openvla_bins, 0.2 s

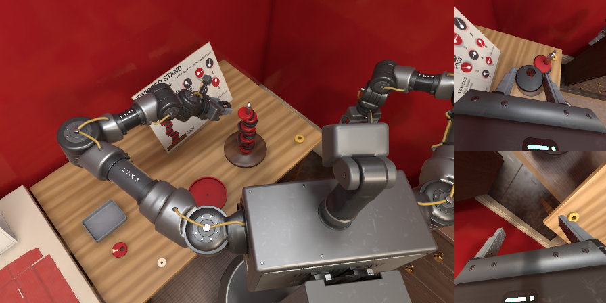R 494 -87 1240, 1 51 86, -99 10 -5, 110. L -16 -160 1119, 53 -11 84, 71 60 -37, 54. Base. Camera 1210, -1 -51 -86

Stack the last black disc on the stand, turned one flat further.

128 128 128 128 128 128 255 162 115 116 128 131 132 103 128 128 128
